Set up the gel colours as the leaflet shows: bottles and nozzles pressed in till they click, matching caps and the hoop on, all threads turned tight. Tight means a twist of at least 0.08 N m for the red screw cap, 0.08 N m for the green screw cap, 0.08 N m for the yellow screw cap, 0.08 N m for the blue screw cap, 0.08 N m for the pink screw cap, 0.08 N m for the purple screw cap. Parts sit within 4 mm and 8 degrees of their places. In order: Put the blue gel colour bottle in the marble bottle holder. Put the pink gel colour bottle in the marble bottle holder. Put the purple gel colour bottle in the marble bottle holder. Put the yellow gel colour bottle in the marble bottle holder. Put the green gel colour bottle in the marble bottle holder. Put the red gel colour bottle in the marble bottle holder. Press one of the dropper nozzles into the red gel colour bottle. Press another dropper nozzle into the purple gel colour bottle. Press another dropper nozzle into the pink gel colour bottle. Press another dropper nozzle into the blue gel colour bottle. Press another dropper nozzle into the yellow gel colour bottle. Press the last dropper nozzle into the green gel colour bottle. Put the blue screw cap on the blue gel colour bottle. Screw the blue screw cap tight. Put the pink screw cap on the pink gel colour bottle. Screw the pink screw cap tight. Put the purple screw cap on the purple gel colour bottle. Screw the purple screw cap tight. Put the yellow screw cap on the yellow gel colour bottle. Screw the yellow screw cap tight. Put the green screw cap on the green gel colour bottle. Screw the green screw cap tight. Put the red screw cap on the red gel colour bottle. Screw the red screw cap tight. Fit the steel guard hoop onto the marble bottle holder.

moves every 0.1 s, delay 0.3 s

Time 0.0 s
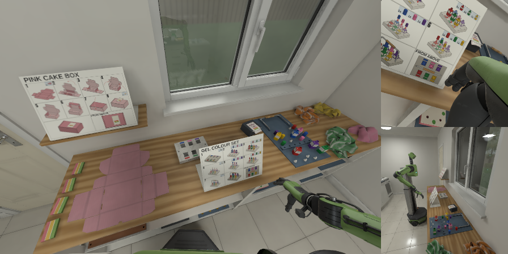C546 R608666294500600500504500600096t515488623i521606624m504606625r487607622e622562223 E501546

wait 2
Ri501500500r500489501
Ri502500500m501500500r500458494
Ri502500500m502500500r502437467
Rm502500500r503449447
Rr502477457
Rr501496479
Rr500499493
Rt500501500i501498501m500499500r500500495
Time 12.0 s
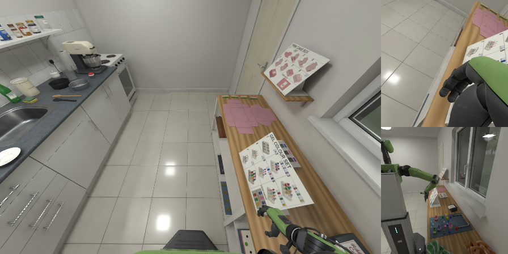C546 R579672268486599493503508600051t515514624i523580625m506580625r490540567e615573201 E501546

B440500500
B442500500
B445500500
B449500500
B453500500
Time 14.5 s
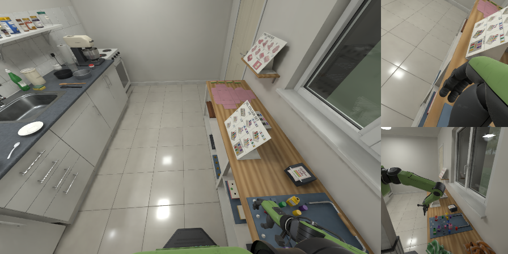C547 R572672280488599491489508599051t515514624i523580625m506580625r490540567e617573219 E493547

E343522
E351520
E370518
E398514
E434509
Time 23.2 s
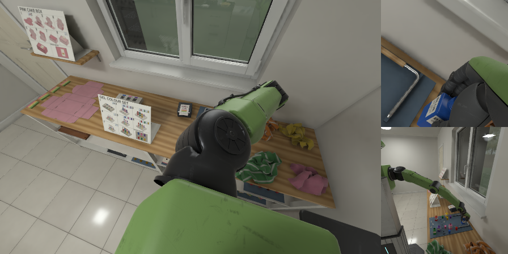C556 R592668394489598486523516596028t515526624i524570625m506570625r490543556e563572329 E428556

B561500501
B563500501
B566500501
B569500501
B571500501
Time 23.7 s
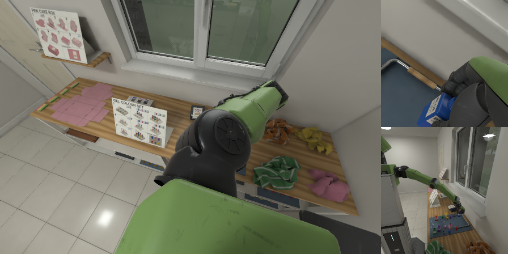C556 R592668394489598486523516596028t515526624i524570625m506570625r490543556e563572329 E428556

B573500501
B574500501
B577500501
B578500500
B579500500
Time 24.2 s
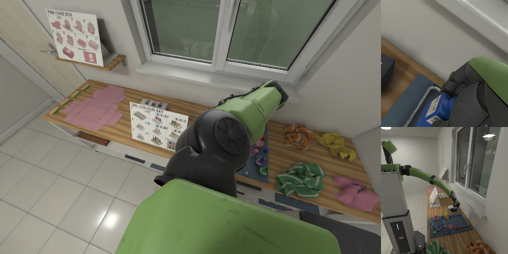C556 R593668394489598486523516596028t515526624i524570625m506570625r490543556e564571329 E428556

B579500501
B579500501
B579500501
B580500501
B580500501
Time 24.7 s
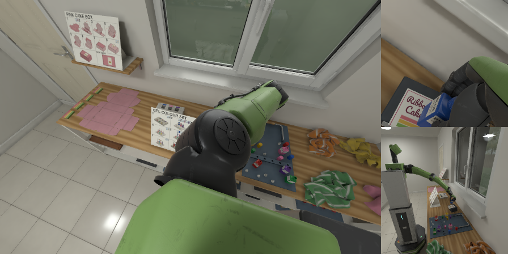C556 R593668393489598486523516596028t515526624i524570625m506570625r490543556e564571329 E428556

B579500501
B578500501
B577500501
B576500501
B574500501
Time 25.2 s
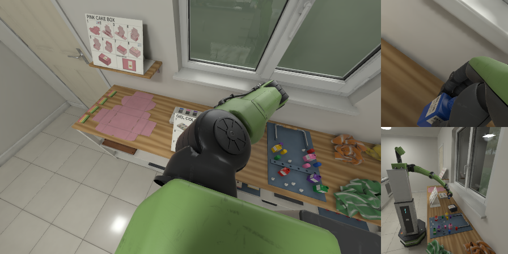C556 R593668393489598486523516596028t515526624i524570625m506570625r490543556e564571329 E428556

B572500501
B570500501
R500499499500500500500 B568500500
B565500500
B562500501
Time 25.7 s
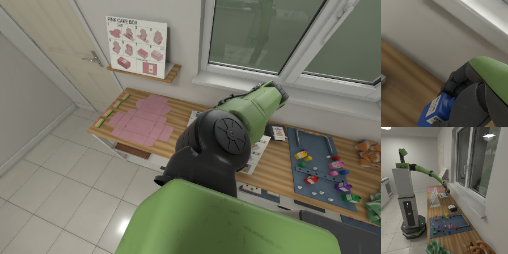C556 R593668393489598486523516596028t515526624i524570625m506570625r490543556e564571329 E428556

B560500501
B557500501
B553500500
B550500500
B547500500
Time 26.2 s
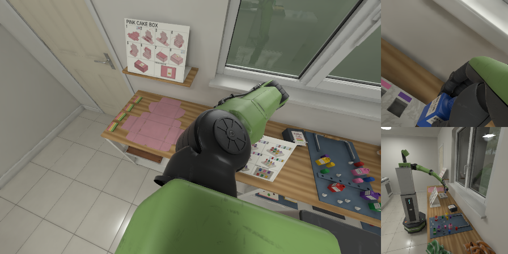C556 R593668393489598486523517596028t515526624i524570625m506570625r490543556e564571329 E428556

B543500501
B539500501
B535500501
B531500500
B526500500
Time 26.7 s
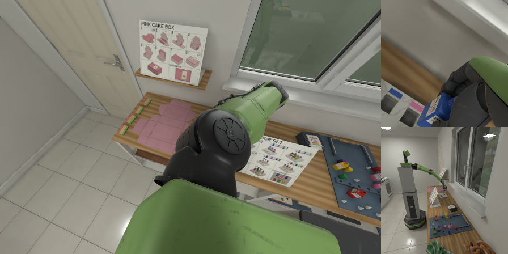C556 R593668393489598486523517596028t515526624i524570625m506570625r490543556e564571329 E428556

B522500500
B518500500
B514500500
B509500500
hold
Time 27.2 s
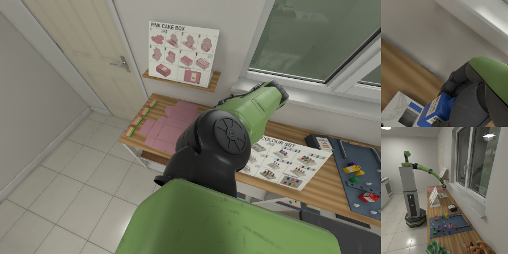C556 R593668393489598486523516596028t515526624i524570625m506570625r490543556e564571329 E428556

hold
hold
R501500499
R499505500e500505500
R499513500e500513500
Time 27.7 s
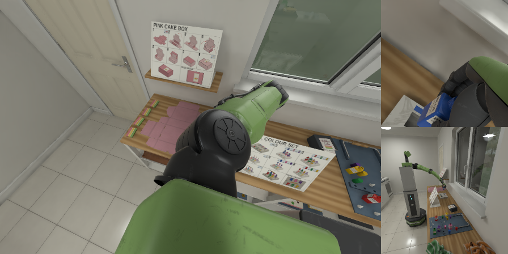C556 R592668393489598486523516596028t515526624i524570625m506570625r490543556e563571329 E428556

R499521500e500521500
R501527500e500526499
R501527501e500527499
R501526501e500526499
R500524501e500524499
